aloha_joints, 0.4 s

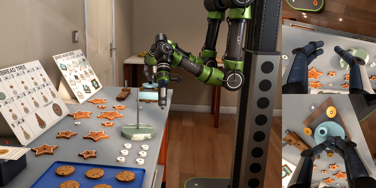R joints -23 1 120 -34 -97 -132, 467 -121 969, 1 0 -100, -80 60 0, 0, tips 0 -4 144, 12 3 146, -12 4 145. L joints 6 -6 123 -42 -107 -113, 404 325 942, 0 0 -100, 1 100 0, 27, tips 0 22 146, 12 -21 146, -12 -21 146. Torso joints 678. Base. Camera 444 1555 1302, 4 -97 -25, -100 -5 1
[0.100, -0.096, 2.142, -0.732, -1.860, -1.968, 0.21, 0.000, 0.022, 0.146, 0.012, -0.021, 0.146, -0.012, -0.021, 0.146, -0.409, 0.018, 2.102, -0.598, -1.690, -2.299, 0.00, 0.000, -0.004, 0.144, 0.012, 0.003, 0.146, -0.012, 0.004, 0.145, 0.678, 0.000, 0.000, 0.000]

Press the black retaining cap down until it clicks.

[0.100, -0.094, 2.140, -0.733, -1.861, -1.969, 0.21, 0.000, 0.023, 0.146, 0.012, -0.022, 0.147, -0.012, -0.021, 0.146, -0.410, 0.009, 2.083, -0.594, -1.672, -2.283, 0.00, 0.000, 0.000, 0.143, 0.012, 0.002, 0.144, -0.012, 0.002, 0.145, 0.678, 0.000, 0.000, 0.000]
